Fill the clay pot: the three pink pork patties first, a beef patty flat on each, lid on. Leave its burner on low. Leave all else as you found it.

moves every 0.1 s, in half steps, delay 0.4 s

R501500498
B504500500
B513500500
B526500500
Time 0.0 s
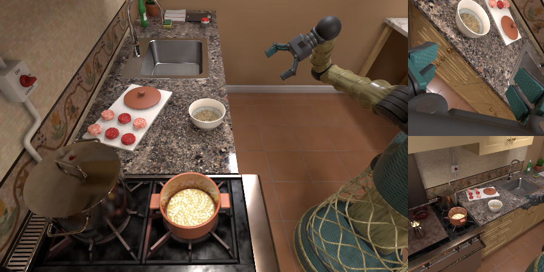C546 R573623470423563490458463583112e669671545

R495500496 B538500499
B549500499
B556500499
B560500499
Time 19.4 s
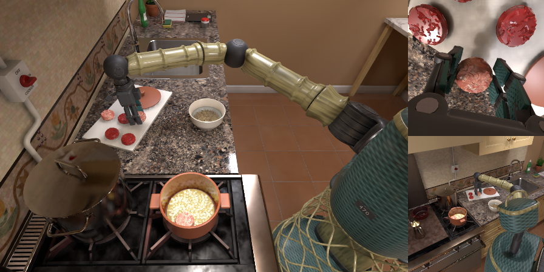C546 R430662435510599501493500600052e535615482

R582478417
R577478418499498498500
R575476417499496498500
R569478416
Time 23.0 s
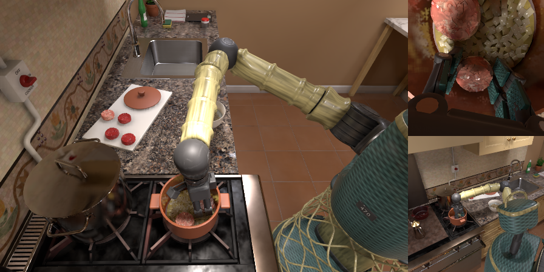C546 R500665337510599502482500598052e519603454

hold
hold
R501480498
R501458498
R501434498
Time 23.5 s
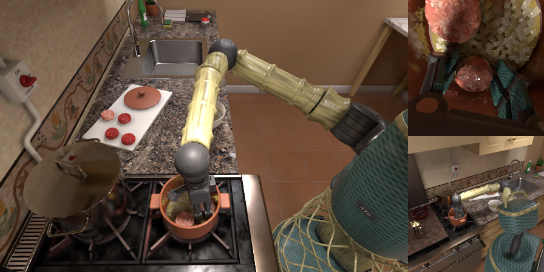C546 R501668337510599502482500598061e519604454

R498414501500500500511e509472498
R493404510e512472503
R485406523502502501500e515474513
R475430553501508502500
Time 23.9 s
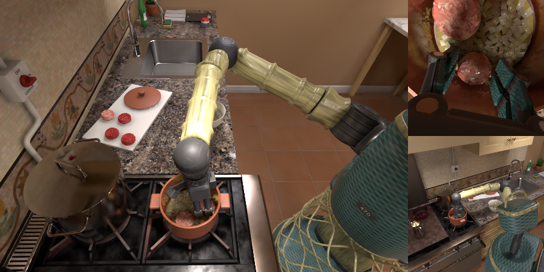C546 R500662337510599502482500598061e519602454

R463460579501510504500
R456480596501512504500
R453490599501512504500
R450494596501512504500e533528559
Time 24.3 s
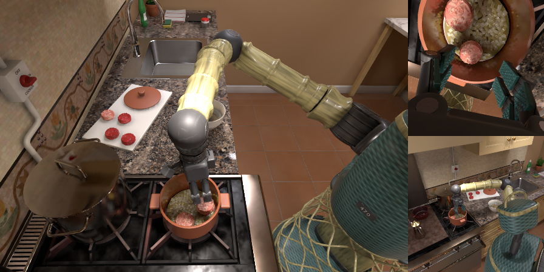C546 R498642341510600502483500599072e522596455

R449494594503512505500e530532554
R445498593503514505500
R442502590503514505500
R440504587503512505500
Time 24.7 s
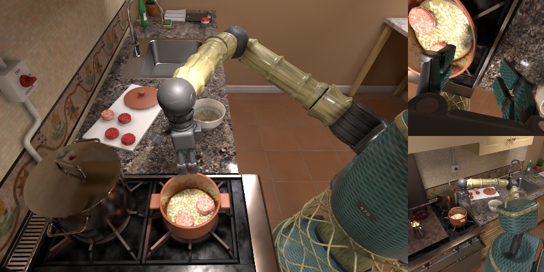C546 R488637361507600501492500600072e530599469

R436506586502512507500
R434510585502514507500
R433512583502514507500
R430514580502514507500
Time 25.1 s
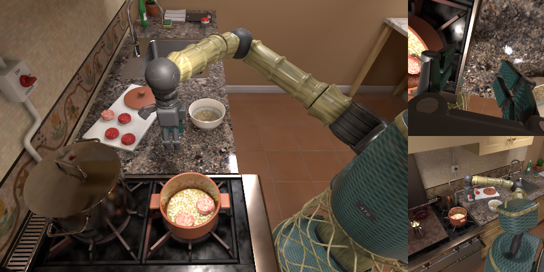C546 R476637381504600501503499600072e536605480

R426516577502514507500e504518509
R423518574502514507500
R422520571502514507500
R420518569502514507500
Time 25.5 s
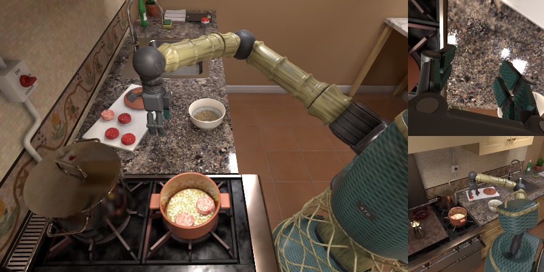C546 R461639400500600501513499599072e541608486

R419518567502514507500
R415520565502512507500
R414522563502512507500
R410522560502514507500
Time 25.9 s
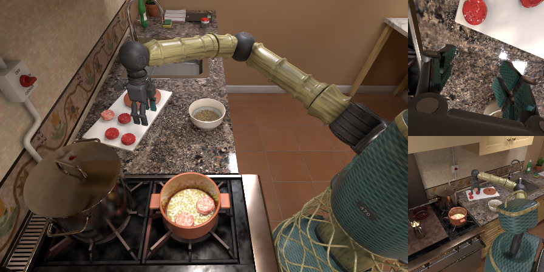C546 R444643417497600502523499597072e541611487

R410522556502514507500
R411524552502512507500e462504456
R412528548502512507500
R418538541502510507500
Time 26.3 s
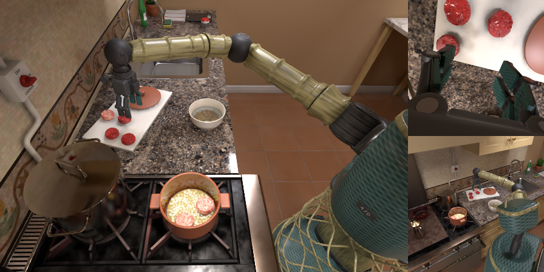C546 R426648431494600503533499594072e537611483

R428544534503506505500
R450540521503504505500
R468530510
R487514501
